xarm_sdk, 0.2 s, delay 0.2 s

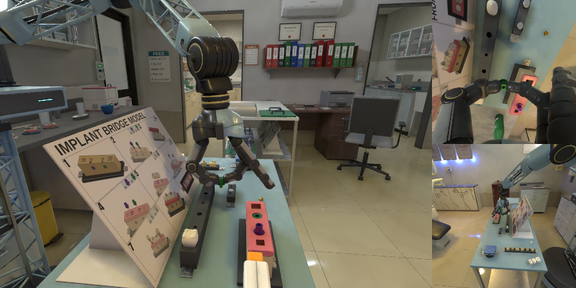R 810 5 979, 7 0 -100, 95 30 6, 7, tips 0 -17 157, 30 106 172, 0 13 159, -30 106 171. Camera 917 -481 1224, -23 93 -29, 97 23 -1
arm.set_servo_cartesian([810.4, 4.8, 978.7, 176.4, 1.3, 107.7])
arm.set_gripper_position(37)
arm.move_thumb(0.0, -16.9, 156.7)
arm.move_index(30.3, 105.7, 171.8)
arm.move_middle(0.0, 13.1, 159.0)
arm.move_ring(-30.3, 106.2, 171.5)

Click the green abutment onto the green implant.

arm.set_servo_cartesian([891.4, -33.1, 976.7, 179.2, 0.3, 107.7])
arm.set_gripper_position(0)
arm.move_thumb(0.0, -8.9, 153.0)
arm.move_index(30.3, 104.0, 171.7)
arm.move_middle(0.0, -0.1, 151.9)
arm.move_ring(-30.3, 103.1, 172.5)
